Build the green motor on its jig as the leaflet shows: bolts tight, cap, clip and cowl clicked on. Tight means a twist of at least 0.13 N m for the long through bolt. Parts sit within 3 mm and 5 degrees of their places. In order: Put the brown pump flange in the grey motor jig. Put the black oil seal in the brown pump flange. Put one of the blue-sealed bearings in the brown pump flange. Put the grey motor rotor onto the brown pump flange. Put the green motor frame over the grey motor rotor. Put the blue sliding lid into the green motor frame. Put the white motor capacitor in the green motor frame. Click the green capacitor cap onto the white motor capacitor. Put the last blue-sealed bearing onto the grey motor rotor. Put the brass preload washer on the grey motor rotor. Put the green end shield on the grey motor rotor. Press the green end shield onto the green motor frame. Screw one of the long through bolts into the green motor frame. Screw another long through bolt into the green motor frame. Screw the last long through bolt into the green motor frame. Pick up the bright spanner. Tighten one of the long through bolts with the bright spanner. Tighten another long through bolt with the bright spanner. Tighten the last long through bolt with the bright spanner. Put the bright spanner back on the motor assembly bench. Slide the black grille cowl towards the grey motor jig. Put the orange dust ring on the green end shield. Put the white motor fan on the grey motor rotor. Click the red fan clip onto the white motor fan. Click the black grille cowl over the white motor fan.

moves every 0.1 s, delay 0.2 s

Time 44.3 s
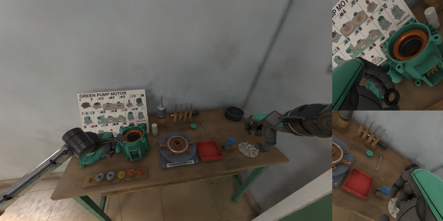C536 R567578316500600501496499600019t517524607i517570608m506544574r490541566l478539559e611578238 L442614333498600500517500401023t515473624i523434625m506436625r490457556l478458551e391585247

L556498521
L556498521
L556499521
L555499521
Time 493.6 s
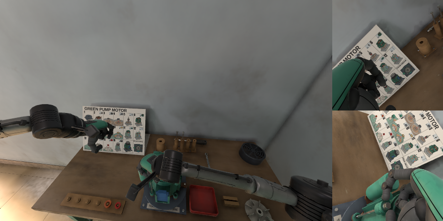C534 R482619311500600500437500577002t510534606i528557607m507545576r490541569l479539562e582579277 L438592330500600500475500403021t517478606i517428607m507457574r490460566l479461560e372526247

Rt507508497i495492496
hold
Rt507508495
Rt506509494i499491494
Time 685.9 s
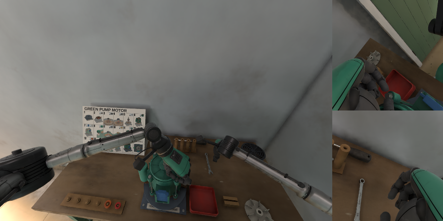C534 R561636347500600500543500590012t517528606i517566608m506543574r490540566l479539560e604578258 L507619309500600501408500539003t517466607i518439608m506457574r490460566l479461560e410571290

L501500500500468499500
L500500500500469499500
L500500500500471499500
L500500500500471500500
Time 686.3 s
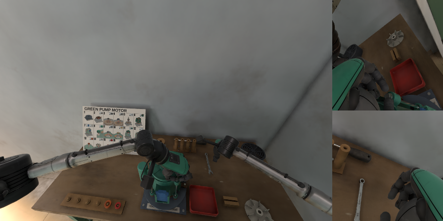C534 R561636347500600500543500590012t517528606i517566608m506543574r490540566l479539560e604578258 L507619308500600501401500489003t517466607i518439608m506457574r490460566l479461560e403573284

L500500500500473500500
L501499500500483500500
L500499500500493500500
hold
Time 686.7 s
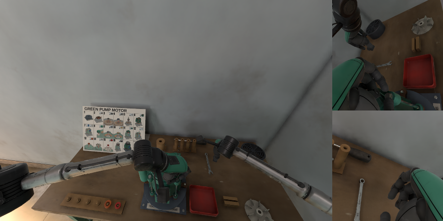C534 R561636347500600500543500590012t517528606i517566608m506543574r490540566l479539560e604578258 L507619308500600500412500453003t517466607i518439608m506457574r490460566l479461560e403577281

L500500500
hold
hold
hold
L501500499t501496500i501506500
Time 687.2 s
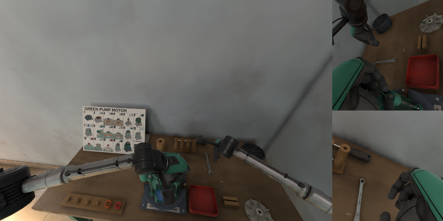C534 R561636347500600500543500590012t517528606i517566608m506543574r490540566l479539560e604578258 L508619308500600500413500451003t517466607i518439608m506457574r490460566l479461560e404577281

hold
Lt500497500i501506500
Lt500502499i501506499
Lt500499498i500504498m500499499l500500499
Lt501495496i501507495m500500497r500500497l501500497
Lt501491495i502509493m500500497
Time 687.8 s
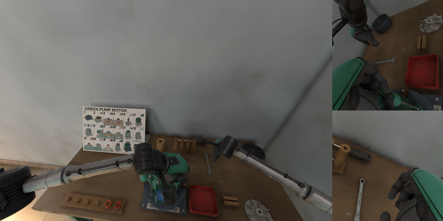C534 R561636347500600500543500590012t517528606i517566608m506543574r490540566l479539560e604578258 L508618308500600501413500451000t517465607i519445609m506457574r490460566l479461560e404577281

Lm500500497r500500497l501499497
Lt501490495i502510494m500500497r500500497l501499497
Lm500500497r500500497
Lm500500497r500500497l500500498
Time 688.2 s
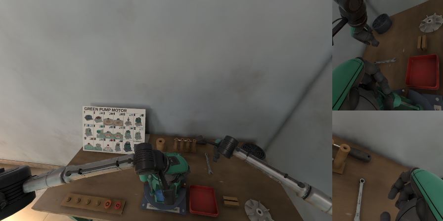C534 R561636347500600500543500590012t517528606i517566608m506543574r490540566l479539560e604578258 L508619308500600500413500451000t517465606i521445608m506457571r490460563l479461556e404577281

hold
Lt502490496i497505497m500500497r500499497l500500498
Li497504498m500500497
L501499502t502490496i499505498m500500497l500499498
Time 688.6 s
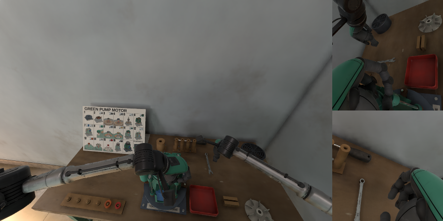C534 R561636347500600500543500590012t517528606i517566608m506543574r490540566l479539560e604578258 L508619308500600500413500451000t517462605i522452605m506457567r490460559l479460554e404577281

Li501507496m500499498r499499498
Ll500499499
Lt502490496m500499499r499499499l500499499
Lr500498499
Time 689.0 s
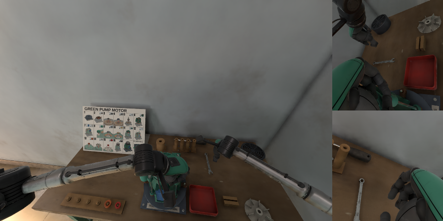C534 R561636347500600501543500590012t517528606i517566608m506543574r490540566l479539560e604578258 L508619307500600500413500451000t517461605i520451607m506456563r490458556l478459551e404577281

hold
Lr500499500
L498499505t501495497i500502497m500500502r500501502l500501501
Lt501503500i499492500m500500504r500501503l501501503
L498498505t500509501i498485501m500502508r500502508l501502507
L499497503t499510502m500501508r500501505l500501505
Lt499509501i499492501
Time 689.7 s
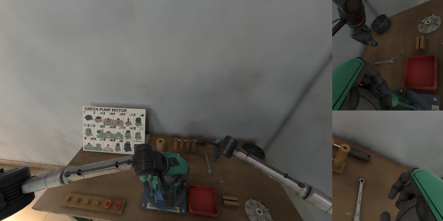C534 R561636347500600500543500590012t517528606i517566608m506543574r490540566l479539560e604578258 L508618308500600500413500451000t519462606i519446606m506455566r490458558l478460553e403577281

Lt500503500r500500502l500500502
L500499500500498500500m500500502
L500500502500496500500r500500502
L499500503500493500500l501500501
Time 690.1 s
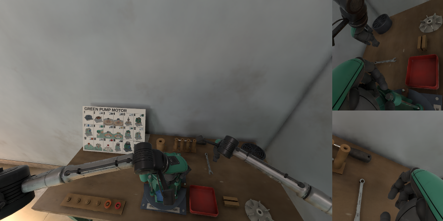C534 R561636347500600500543500590012t517528606i517566608m506543574r490540566l479539560e604578258 L507618308500600500413500451011t517472607i518435608m506456573r490459564l478461558e403577281

L499500503500491500500r500501501
L499500503500491500500r500501501
L499501503500492500500
L499503502500495500500
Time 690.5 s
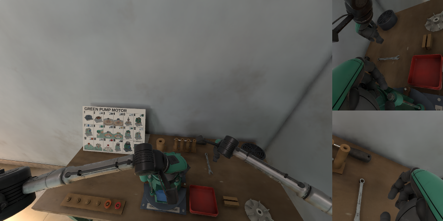C534 R561636347500600500543500590012t517528606i517566608m506543574r490540566l479539560e604578258 L507618309500600500418500442010t517471607i518435608m506457574r490459565l479461559e404578280

L499505500500497500500
L500504500
hold
L500500500
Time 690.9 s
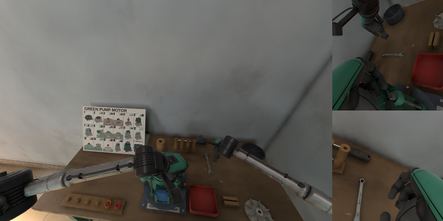C534 R561636347500600500543500590012t517528606i517566608m506543574r490540566l479539560e604578258 L507619310500600500422500437010t517471607i518435608m506457574r490460566l479461559e405579280

hold
hold
L501500498
L501500496
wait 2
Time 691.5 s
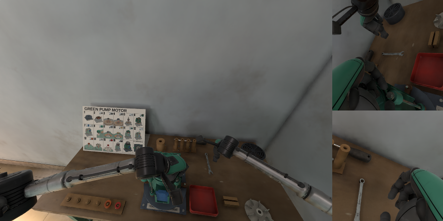C534 R561636347500600500543500590012t517528606i517566608m506543574r490540566l479539560e604578258 L507620309500600500422500437010t517471607i518435608m506457574r490460566l479461559e405580280

L500500500
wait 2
Lt500495500i500505500
hold
Li501505500
Lt500498500i501505500
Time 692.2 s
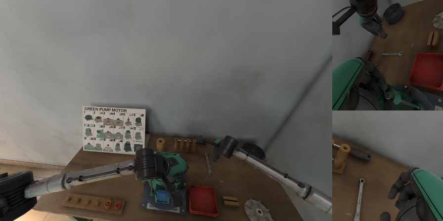C534 R561636347500600500543500590012t517528606i517566608m506543574r490540566l479539560e604578258 L507620309500600500422500437007t517469607i518438608m506457574r490460566l479461559e405580279

Li501505500
Lt500498500i500505500
Lt500500499i500502499
Lt501497497i501505496m500500498r500500498l500500499
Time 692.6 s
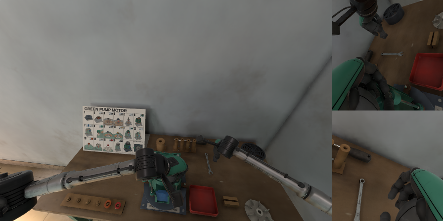C534 R561636347500600500543500590012t517528606i517566608m506543574r490540566l479539560e604578258 L507620309500600500422500437001t517466607i519443609m506457574r490460566l479461559e405580279

Lt501493495i502508494m500500497r500500497l500500497
Lm500500497r500500497
Lt501492497i502510495m500500497r500500497l501500497
Lt501495498i501508496m500500497r500500497
Lt501494498m500500497r500500497l501499498
